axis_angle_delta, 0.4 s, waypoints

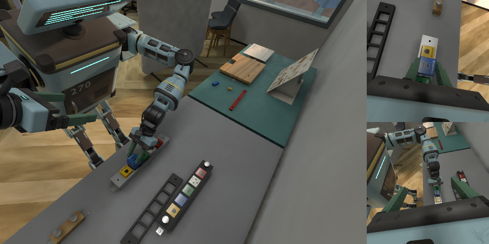R 423 -211 466, -4 83 -55, 100 7 3, 110. L 447 -86 97, 0 -64 -76, -100 0 0, 38. Base. Camera 811 -338 805, -34 58 -74, 80 59 10

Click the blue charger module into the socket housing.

right position: 0.0 0.0 -0.1
left position: 0.2 0.1 -1.2; rotation: -0.16 -0.95 0.28 0.4; gripper: 2.9
base: 0.0 0.0 0.0
